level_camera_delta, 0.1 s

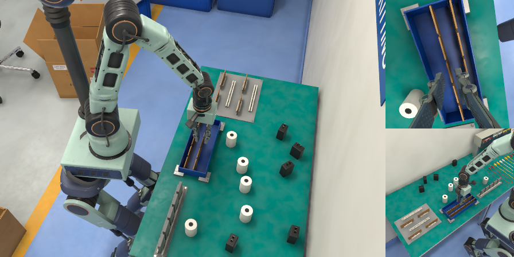R 30 1126 844, 1 100 0, -96 1 27, 22. Base. Camera 2000, 0 79 62, 100 0 0

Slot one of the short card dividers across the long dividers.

R512486541500500501500 B500500500
